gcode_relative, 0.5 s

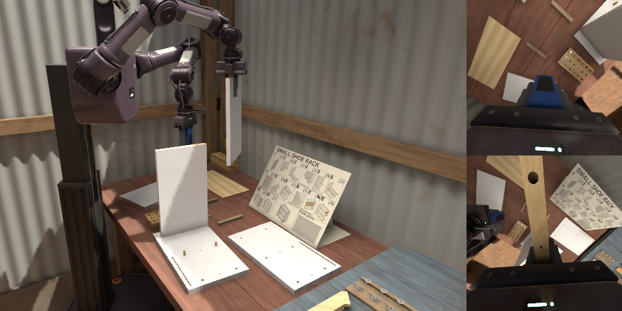R 518 -1 523, 1 0 -100, 96 -28 1, 16. L 326 94 299, 1 1 -100, -44 -90 -1, 42. Base. Camera 482 -1351 711, 3 95 -31, 100 -3 1

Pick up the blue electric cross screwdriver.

T1 G91 G1 X-0.2 Y-1.5 Z0.1 A0.0 B0.0 C0.0 S0.0
T2 G91 G1 X-78.5 Y-107.5 Z-15.7 A0.1 B0.0 C7.8 S31.9
